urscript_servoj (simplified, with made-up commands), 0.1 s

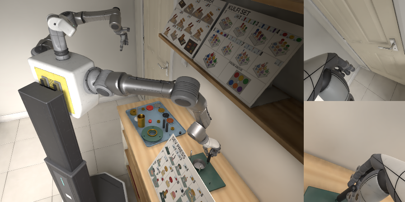R joints 27 102 -84 95 -154 29 -58, 316 -749 112, 1 -3 -100, 51 -86 3, 9, tips 16 37 134, 26 63 136, 7 62 135, -12 46 60. L joints 97 47 -71 92 -112 93 -97, 661 81 488, 0 0 -100, -94 -35 0, 104, tips 9 10 133, 25 -112 135, 6 -113 135, -11 -113 131. Torso joints 925. Base. Camera -555 -843 1083, 70 39 -59, 49 -87 1
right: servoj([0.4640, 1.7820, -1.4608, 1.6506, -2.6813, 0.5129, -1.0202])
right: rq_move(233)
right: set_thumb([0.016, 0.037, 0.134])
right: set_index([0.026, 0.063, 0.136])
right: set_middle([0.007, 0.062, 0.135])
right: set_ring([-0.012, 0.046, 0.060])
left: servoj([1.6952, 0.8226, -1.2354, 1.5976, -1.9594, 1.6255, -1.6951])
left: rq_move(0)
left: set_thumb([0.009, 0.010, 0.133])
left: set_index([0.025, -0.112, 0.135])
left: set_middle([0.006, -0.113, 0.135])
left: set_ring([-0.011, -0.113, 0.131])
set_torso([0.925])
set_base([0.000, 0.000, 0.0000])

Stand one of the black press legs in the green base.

right: servoj([0.4763, 1.7316, -1.4964, 1.6252, -2.7485, 0.5299, -0.9518])
right: rq_move(255)
right: set_thumb([0.016, 0.050, 0.130])
right: set_index([0.024, 0.054, 0.133])
right: set_middle([0.006, 0.056, 0.133])
left: servoj([1.6952, 0.8249, -1.2349, 1.6003, -1.9586, 1.6260, -1.6945])
set_base([0.000, 0.000, 0.0002])
